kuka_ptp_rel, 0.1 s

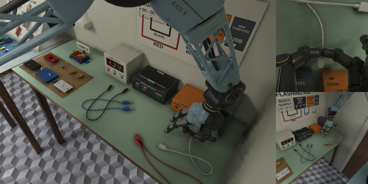R joints 34 58 11 86 -8 41 -129, 719 -309 27, -5 10 -99, -29 95 11, 0, tips 0 -13 159, 30 94 176, 0 8 161, -30 94 176. Torso joints 580. Camera 248 -457 676, 52 50 -69, 71 -70 3

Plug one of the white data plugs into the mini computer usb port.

PTP_REL {A1 -0.52, A2 -0.36, A3 -0.14, A4 1.07, A5 0.21, A6 0.48, A7 -1.83}
SET_thumb({thumb_x 0.0, thumb_y -1.1, thumb_z 0.6})
